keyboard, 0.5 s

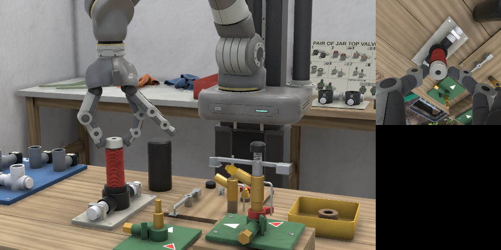R -164 284 1229, 0 100 0, 96 0 29, 36, tips 0 -30 176, 30 124 157, 0 29 178, -30 123 158. Camera 456, 0 21 98, 100 1 0

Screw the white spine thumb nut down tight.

> d1 s1 e25 x21 thumb 0 18 -7 index 0 -7 6 middle 0 -26 -11 ring 0 -5 4
